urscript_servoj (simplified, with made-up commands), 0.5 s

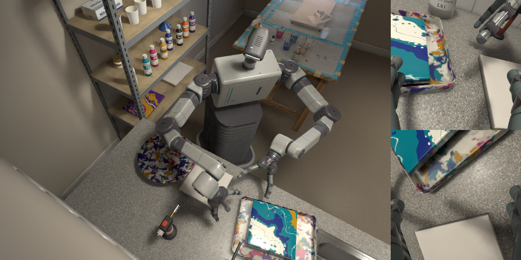R joints 96 48 -62 79 99 -92 98, 725 -308 1017, 13 43 -89, 43 -84 -34, 126, tips 0 -75 145, 12 74 147, -12 74 147. L joints 90 21 -72 89 -119 40 -57, 670 -162 1022, 55 -72 -43, -69 -67 25, 126, tips 0 75 145, 12 -74 147, -12 -74 147. Torso joints 174. Camera 1010 -521 2035, -57 14 -81, 24 97 0
right: servoj([1.6825, 0.8388, -1.0843, 1.3791, 1.7288, -1.6057, 1.7074])
right: rq_move(0)
right: set_thumb([0.000, -0.075, 0.145])
right: set_index([0.012, 0.074, 0.147])
right: set_middle([-0.012, 0.074, 0.147])
left: servoj([1.5707, 0.3702, -1.2521, 1.5488, -2.0723, 0.6922, -0.9862])
left: rq_move(0)
left: set_thumb([0.000, 0.075, 0.145])
left: set_index([0.012, -0.074, 0.147])
left: set_middle([-0.012, -0.074, 0.147])
set_torso([0.174])

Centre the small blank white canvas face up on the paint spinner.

right: servoj([1.6694, 0.9661, -1.0829, 1.4420, 1.8304, -1.6098, 1.9174])
right: set_thumb([0.000, -0.076, 0.145])
left: servoj([1.6014, 0.2471, -1.3134, 1.7678, -2.3715, 0.9564, -0.6963])
left: set_middle([-0.012, -0.073, 0.147])
set_torso([0.172])
